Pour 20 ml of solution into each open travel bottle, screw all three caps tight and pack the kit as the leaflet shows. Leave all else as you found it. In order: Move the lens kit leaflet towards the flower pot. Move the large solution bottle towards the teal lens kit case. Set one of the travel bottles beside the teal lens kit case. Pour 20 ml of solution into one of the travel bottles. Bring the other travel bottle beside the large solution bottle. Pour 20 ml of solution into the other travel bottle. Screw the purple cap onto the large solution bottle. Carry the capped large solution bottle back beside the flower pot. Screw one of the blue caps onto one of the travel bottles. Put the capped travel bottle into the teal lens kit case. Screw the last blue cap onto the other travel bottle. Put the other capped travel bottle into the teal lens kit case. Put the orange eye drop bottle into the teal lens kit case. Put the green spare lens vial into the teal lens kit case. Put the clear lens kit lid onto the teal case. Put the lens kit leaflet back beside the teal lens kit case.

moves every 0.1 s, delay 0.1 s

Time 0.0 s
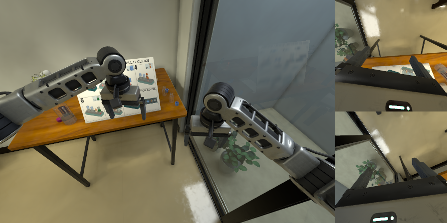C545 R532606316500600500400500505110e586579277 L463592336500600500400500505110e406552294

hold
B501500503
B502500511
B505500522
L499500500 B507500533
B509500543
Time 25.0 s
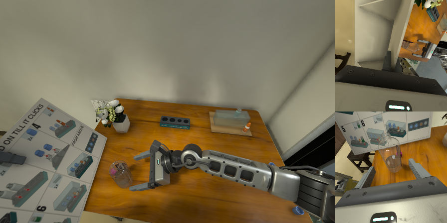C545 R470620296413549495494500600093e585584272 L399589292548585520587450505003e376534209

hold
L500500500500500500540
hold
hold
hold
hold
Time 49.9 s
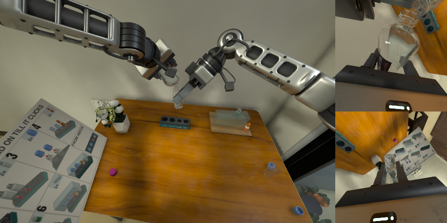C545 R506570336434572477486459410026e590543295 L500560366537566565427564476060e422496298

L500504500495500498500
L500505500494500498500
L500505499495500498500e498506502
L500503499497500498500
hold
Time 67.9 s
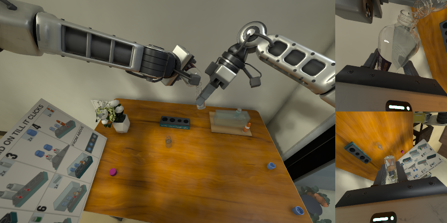C545 R525571334447582480475462411026e598541290 L518558365547546575444581485060e427507304

L500499500
L500499500501500500500
hold
hold
hold
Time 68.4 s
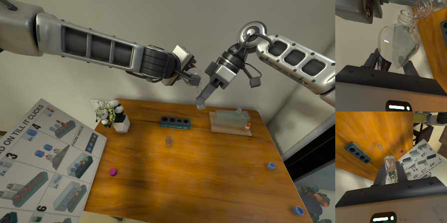C545 R525571334447582480475462411026e598541290 L518557365547546575443581486060e427508304

L499502500497500499500
L499505500494500498500
L500506501494500497500
L500505500494500497500
L500503500
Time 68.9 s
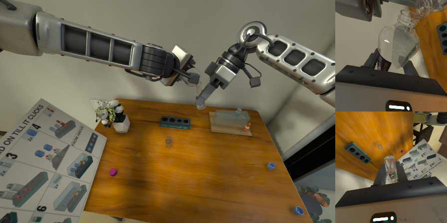C545 R525571334447582480475462411026e598541290 L518560365549550572446582480060e426508304

hold
hold
hold
hold
hold
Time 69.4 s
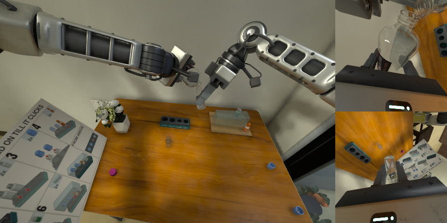C545 R525571334447582480475462411026e598541290 L518560366549551571447582478060e426508304

hold
hold
hold
hold
hold
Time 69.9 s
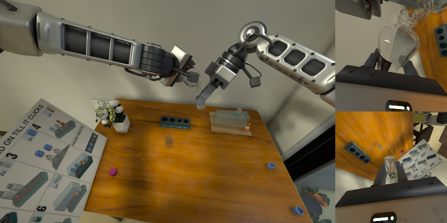C545 R525571334447582480475462411026e598541290 L518560366549551571447582478060e426508304

hold
hold
hold
hold
hold
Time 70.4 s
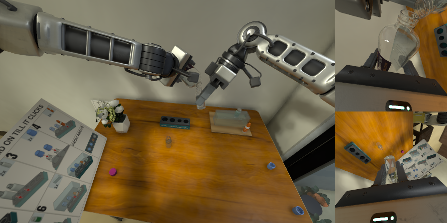C545 R525571334447582480475462411026e598541290 L518560366549551571447582478060e426508304

L500497500503500501500
L500495500506500503500
L500494499506500503500
L500494499505500502500
Le502496499
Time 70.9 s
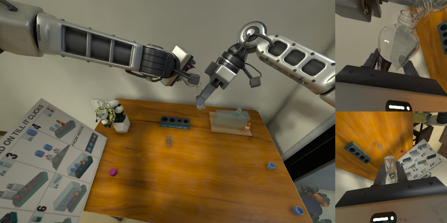C545 R525571334447582480475462411026e598541290 L518558365548547574444581484060e427508304

hold
hold
hold
L500502500498500499500
L500504500495500498500
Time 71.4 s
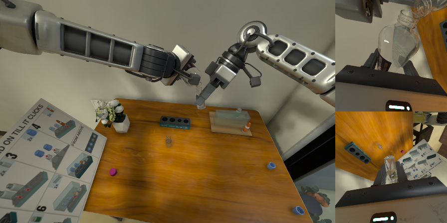C545 R525571334447582480475462411026e598541290 L518557365548546575444581485060e427507304

L500505500494500497500
L500505500495500497500
L500503500497500498500
hold
L500500500
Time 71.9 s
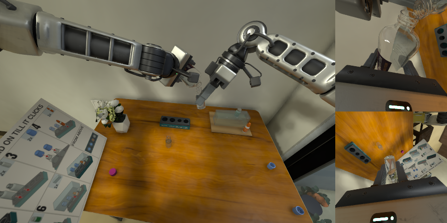C545 R525571334447582480475462411026e598541290 L518560365550550571447582479060e426507304

hold
hold
hold
hold
hold
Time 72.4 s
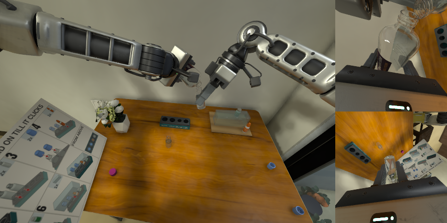C545 R525571334447582480475462411026e598541290 L518560365550550571447582479060e426508304

hold
hold
hold
hold
hold
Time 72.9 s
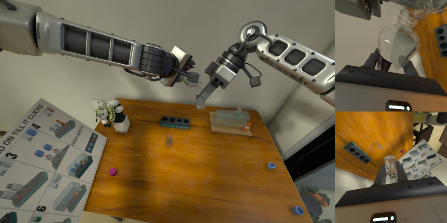C545 R525571334447582480475462411026e598541290 L518560365550550571447582479060e427508304

hold
hold
hold
R510502504502496502500 L497501505495500499500
R521505510504492504500 L495504510491500497500
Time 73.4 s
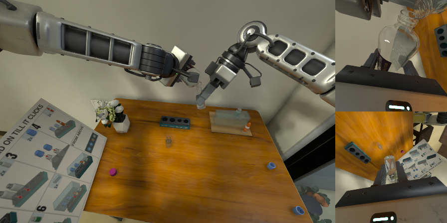C545 R525571335447582480476463410026e598541290 L518560366550551570447582478060e427507304

R533509516506489506500 L494507512487501495500
R542511519508486508500 L493510510483501493500
R545513520509484508500 L496516498481501492500e502494499
R543514519509483508500 L501525481479503493500e495509502
R534517516508484508500 L504534465477505494500
